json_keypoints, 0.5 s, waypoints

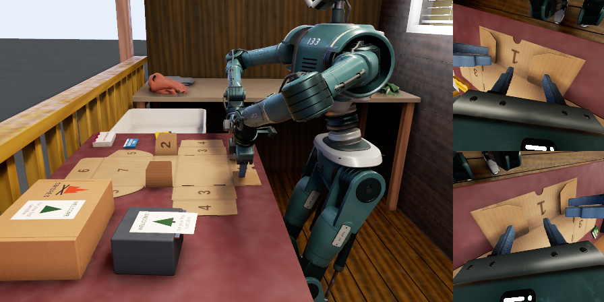R 322 -56 40, 3 51 -86, 5 86 51, 59. L 330 74 39, -2 -50 -86, 4 86 -51, 60. Base. Camera 523 1174 476, -12 -94 -33, -99 13 1
{"right": {"points": [318.2, -116.6, 143.0, 320.2, -90.1, 19.4, 323.8, -21.7, 59.6]}, "left": {"points": [332.1, 134.4, 142.7, 331.2, 108.2, 19.0, 327.8, 39.4, 59.3]}, "base": [0.0, 0.0, 0.000]}

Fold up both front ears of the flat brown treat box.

{"right": {"points": [317.2, -122.2, 183.1, 318.1, -117.0, 55.0, 322.5, -34.1, 90.2]}, "left": {"points": [331.8, 140.0, 182.9, 331.2, 134.6, 54.9, 327.2, 52.3, 89.7]}, "base": [0.2, 0.0, 0.000]}
